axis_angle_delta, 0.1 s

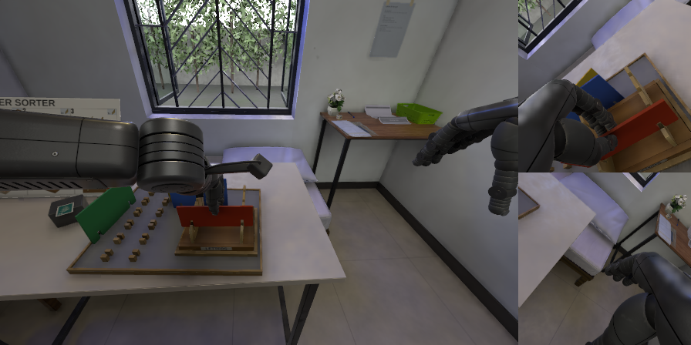R 425 -335 277, 0 0 -100, 100 0 0, 96, tips 15 -12 123, 21 106 124, 4 106 125, -13 107 122, -28 104 102. L 549 31 136, 8 -1 -100, -99 7 -8, 0, tips 16 -40 124, 24 -53 125, 7 -54 125, -10 -43 56, -22 -42 51. Base. Camera 223 -14 433, 83 -12 -54, -12 -99 3

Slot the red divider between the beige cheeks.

right position: 0.0 0.0 0.0
left position: 0.0 0.0 -0.5; rotation: 0.29 0.95 -0.07 0.1; gripper: 0.0; thumb: 0.3 -1.6 -0.6; index: -0.2 0.9 -0.4; middle: -0.1 0.7 -0.4; ring: 0.0 0.1 0.0; little: 0.0 0.0 0.0
base: 0.0 0.0 0.0
